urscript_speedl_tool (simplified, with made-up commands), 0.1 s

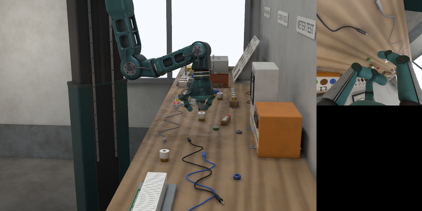R 147 427 1538, -2 87 50, -9 -50 86, 47, tips 0 30 106, 28 16 153, -28 16 153. Base. Camera 1398, 0 25 97, 100 2 0

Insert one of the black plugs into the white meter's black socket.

speedl(in_tool([0.000, 0.000, 0.000, 0.00, 0.00, 0.00]), a=5)
rq_move(174)
set_thumb([0.000, 0.000, 0.000])
set_index([0.000, 0.000, 0.000])
set_middle([0.000, 0.000, 0.000])
set_base([0.058, 0.000, -0.06])
